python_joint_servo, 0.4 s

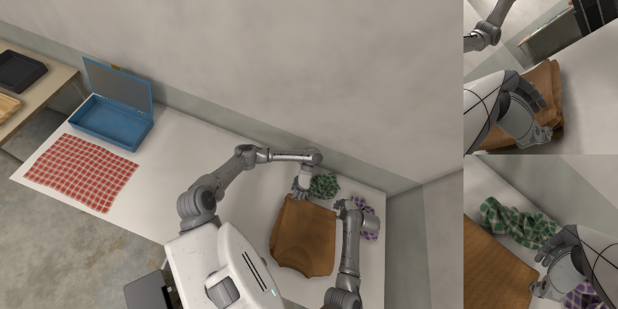R joints 63 19 -51 65 59 -63 1, 780 -2 897, -6 -6 -100, 67 74 -8, 35, tips 14 25 134, 25 76 135, 7 77 135, -11 77 132. L joints 51 36 -35 71 105 -101 -83, 622 186 892, -15 -15 -98, 53 82 -21, 35, tips 14 -26 134, 25 -77 135, 6 -77 135, -11 -77 131. Torso joints 755. Base. Camera 23 52 1982, 31 37 -87, 89 -43 14
right.servo_j([1.096, 0.332, -0.891, 1.137, 1.024, -1.092, 0.017])
right.gripper.move(0.035)
right.move_thumb(0.014, 0.025, 0.134)
right.move_index(0.025, 0.076, 0.135)
right.move_middle(0.007, 0.077, 0.135)
right.move_ring(-0.011, 0.077, 0.132)
left.servo_j([0.896, 0.626, -0.606, 1.243, 1.836, -1.767, -1.450])
left.gripper.move(0.035)
left.move_thumb(0.014, -0.026, 0.134)
left.move_index(0.025, -0.077, 0.135)
left.move_middle(0.006, -0.077, 0.135)
left.move_ring(-0.011, -0.077, 0.131)
torso.move(0.755)
base.move(0.000, 0.000, 0.000)

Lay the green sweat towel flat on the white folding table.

right.servo_j([1.038, 0.418, -0.840, 1.345, 0.972, -1.081, 0.090])
right.gripper.move(0.042)
right.move_thumb(0.014, 0.022, 0.134)
right.move_index(0.025, 0.080, 0.135)
right.move_middle(0.007, 0.080, 0.135)
right.move_ring(-0.011, 0.080, 0.132)
left.servo_j([0.863, 0.720, -0.581, 1.485, 1.798, -1.686, -1.237])
left.gripper.move(0.042)
left.move_thumb(0.014, -0.023, 0.134)
left.move_index(0.025, -0.080, 0.135)
left.move_middle(0.006, -0.079, 0.135)
left.move_ring(-0.011, -0.080, 0.131)
